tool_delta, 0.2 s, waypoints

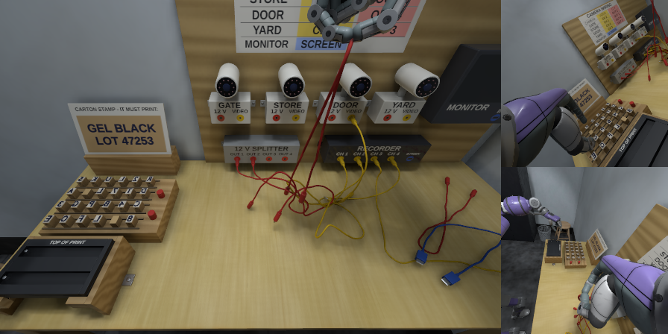R 104 57 250, 2 96 -29, -84 18 51, 0, tips 18 38 107, 19 51 109, 6 45 62, -10 43 56. L -460 294 204, 14 93 35, -35 38 -86, 17, tips 15 -24 124, 16 -69 125, 6 -43 74, -10 -40 66. Base. Head 0 43. Camera 516, 0 68 74, 100 0 0

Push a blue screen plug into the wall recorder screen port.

R500500500499500500500t502515491i504486489m500499501r500499501 L500501500500500500499t500499499i500500500m500500501r500500499
